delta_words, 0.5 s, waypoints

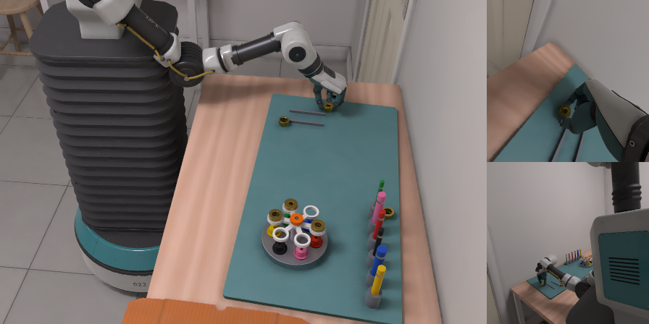R 242 941 1215, 1 100 0, 100 -1 -2, 13, tips 16 26 124, 15 64 125, 7 44 69, -10 40 61, -21 40 55. Base. Camera 970, 0 69 72, 100 0 0

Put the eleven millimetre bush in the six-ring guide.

R left 7 up 66 near 23 cw 2 close 13t501516496i502485495m500500495r500501496l500500497 B500500500
